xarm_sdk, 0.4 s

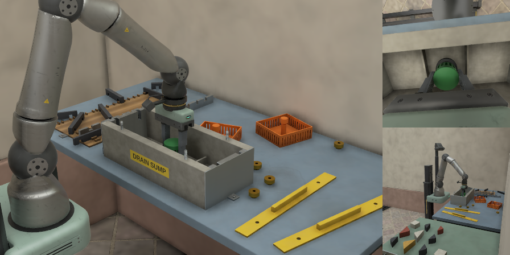R 418 -93 65, -5 0 -100, 0 100 0, 54. Base. Camera -529 -1147 777, 63 65 -42, 71 -70 -2
arm.set_servo_cartesian([418.3, -93.5, 64.5, -179.7, -3.0, 179.8])
arm.set_gripper_position(417)
base.move(0.0, 0.0, 0.0)

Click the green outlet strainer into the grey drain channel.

arm.set_servo_cartesian([418.5, -93.4, 43.8, -179.4, -3.0, 179.6])
arm.set_gripper_position(341)
